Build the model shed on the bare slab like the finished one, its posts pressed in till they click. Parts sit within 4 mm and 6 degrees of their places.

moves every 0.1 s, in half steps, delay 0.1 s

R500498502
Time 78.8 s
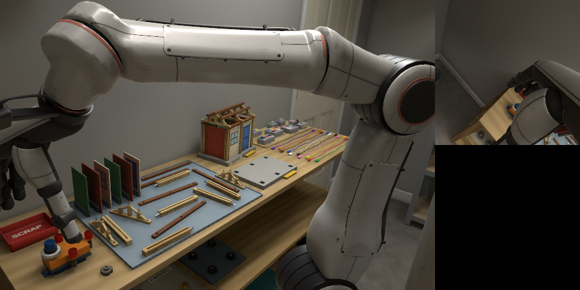C521 R430574359501600500409500541136t521485675i530648677m506649678r482650673l460647646e564522367

hold
Ri501500500m501500500r500485502l500497502
R502500502i503500500m502500500r501441491l502469509
Rm503500500r502417458l509424494
Ri502501500r503432425l510415454
Rr502471436l506449436
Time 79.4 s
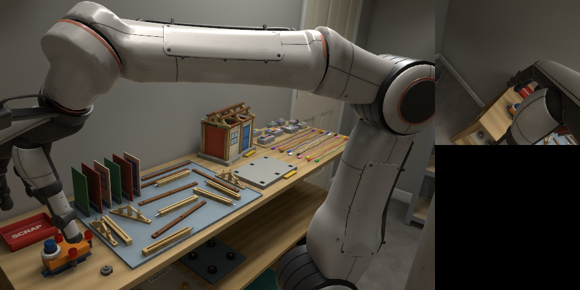C521 R430574359501600500409500542136t521485675i533649677m509649678r484561627l468567636e564522367

Ri501500500r501495468l501487452
Rr501500493l500501483
Rr501500497l501500495
Rr500501498l501500497 B499496497
B498487490
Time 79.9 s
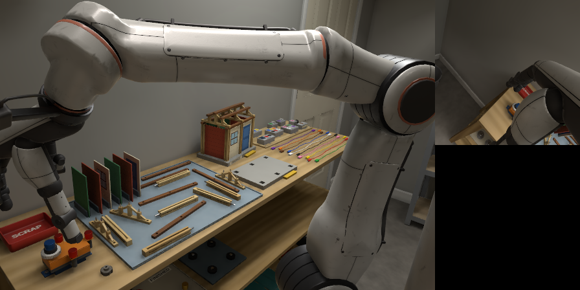C521 R431574359501600500409500542136t521484675i534647678m509649678r486557594l470554588e564522367

R503498504l501501498 B495474480
B493461471
Rl500501499 B491451464
Rl500501499 B489445459
B488440454
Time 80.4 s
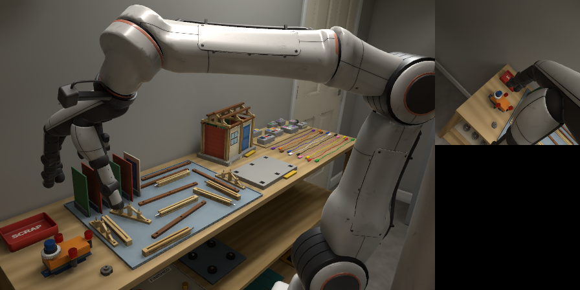C521 R445574392501600500415501552136t521484675i534647678m509649678r486557594l470555585e579522385

B487438453
B488440454
B489445457
B490452463
B492461471
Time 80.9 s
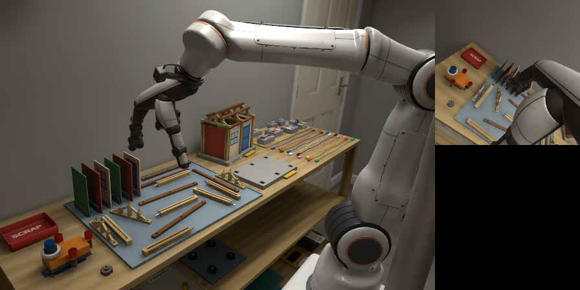C521 R472574436500600500424501565136t521484675i534647678m509649678r486557594l470556585e602522406

B495474480
B498487489
hold
hold
hold
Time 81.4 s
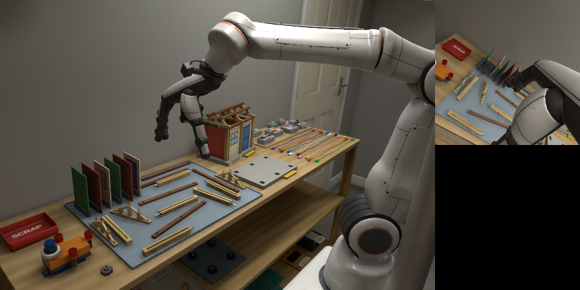C521 R479574444500600500427500568136t521484675i534647678m509649678r486557594l470556585e608522410

hold
Ri500499500
Rt500506501i500494500m500494500
Rt500511501i500490500m500488500
Rt500512501i500492499m500488500
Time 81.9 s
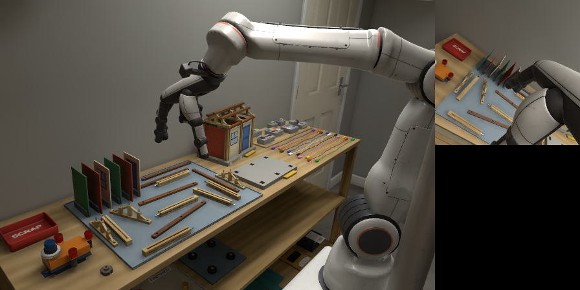C521 R479574444501600500427500568128t521491676i533639679m509643678r486557594l470556585e608522410

Rt500513500i500491499m500488500
Rt500512500i500489500m500488500
Rt500512500i500488500m500488500
Rt500513500i500487500m500488500
Rt500512500i500488500m500488500
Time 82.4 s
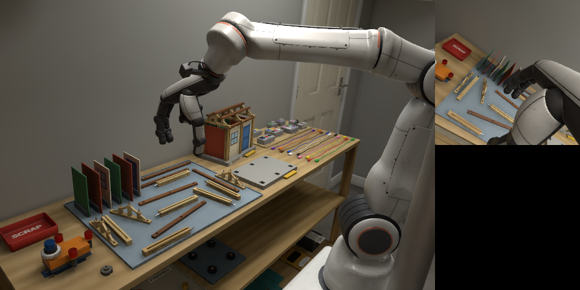C521 R479574445501600500427500568085t522513677i533618678m509621678r486557594l470556585e608522410

Rt500510500i500488500m500488500
Rt500510500i500488500m500488500
Rt500509500i500488500m500488500
Rt500509500i500488500m500488500
Rt500509500i500488500m500488500
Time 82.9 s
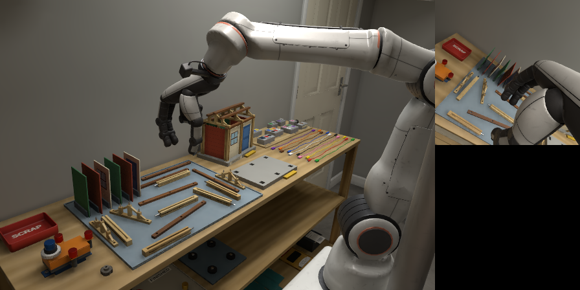C521 R479574444501600500427500568054t522527677i533601678m509603678r486557594l470556585e608522410

Rt500510500i500495500m500490500
Rt500510500i500495500m500495500
Rt500504499i500496499m500497499l500500499
Rt501518495i499488497m500489496r500500497l500500497
Rt500503500i501500500m500499500r500500501l501500500
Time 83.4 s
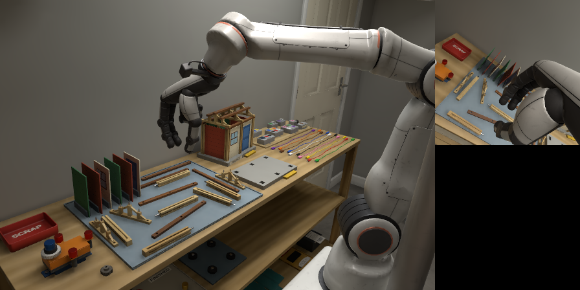C521 R479574444501600500427500568027t522542675i533589677m509590677r486557593l469556584e608522410

Rt500509498i500498499m500497499r500500499l501500499
Rt501517495i499493498m500493497r500501496l501501497
R501500504t499495501i500503501m500503501r500500501l500500501
R499502506t499489504
R497504509r500500503l500500502
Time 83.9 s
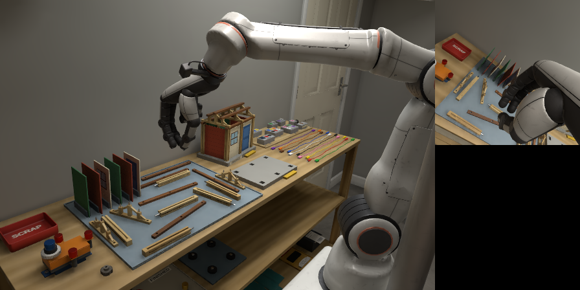C521 R479574445501600500427500568024t521545675i533590677m509590677r486557593l470556584e608522410

R498506512l500500501
R497508517
R493510521
R490514528l501500500
R489518532
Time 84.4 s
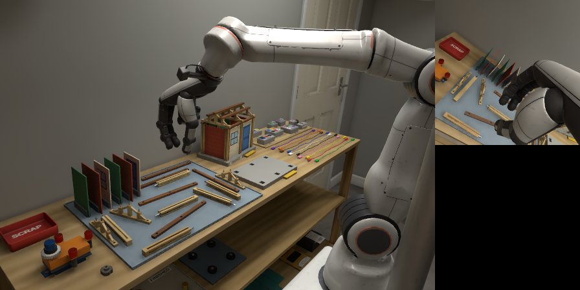C521 R476577451501600500427501568030t521541677i534592678m509592678r486557594l470556585e605522410

R490524536
R488528538500502502500
R487530543
R485534543500502500500
R485538543
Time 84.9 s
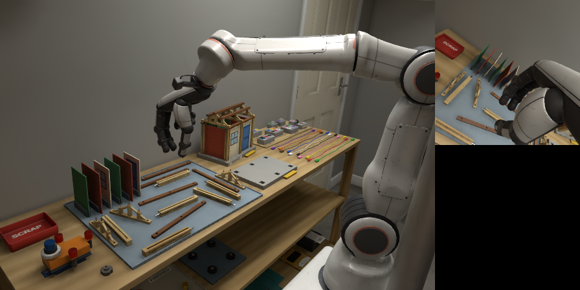C521 R472586462501600499427501569030t521541677i534592678m509592678r486557594l470556585e599521411

R485540543502502502500
R487542543
R486542539500502502500
R488544538
R488546536502502502500
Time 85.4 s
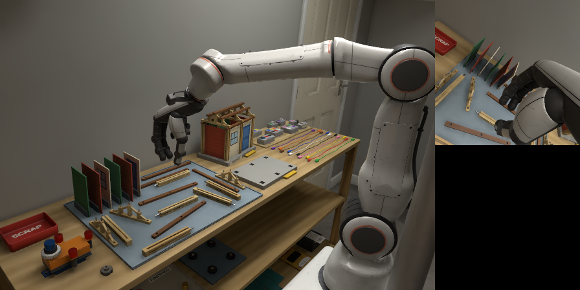C521 R469597472501600499428501570030t521541677i534592678m509592678r486557594l470556585e591521413

R489550534
R489550530500502502500
R490552528500504502500
R492554528
R494554523
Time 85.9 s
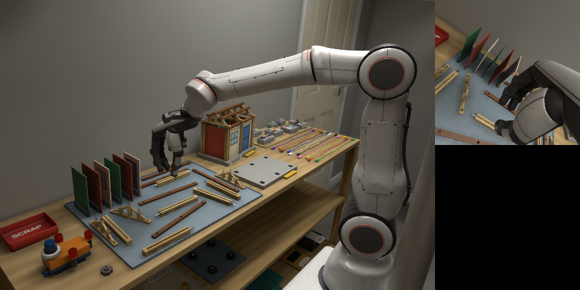C521 R465613481501600499430501571030t521541677i534592678m509592678r486557594l470556585e583521417

R495556519
R496554515
R498552512
R499548508
R501544506500502502500
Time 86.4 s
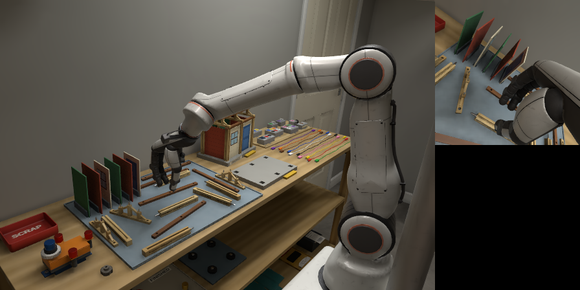C521 R464627485500600499430501571030t521541677i534592678m509592678r486557594l470556585e576522421

R501536504
R502530502
R502524500
R502520500
R502512500
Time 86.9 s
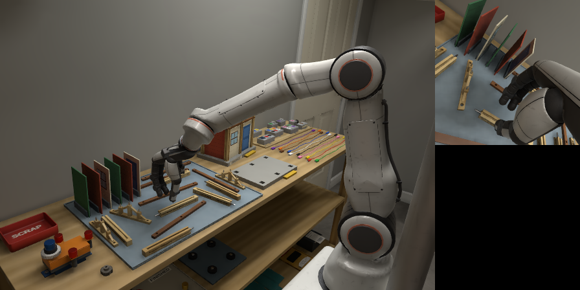C521 R464635485500600499430500572030t521541677i534592678m509592678r486557594l470556585e573523423

R502508500
R502504500
hold
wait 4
R504498501
hold
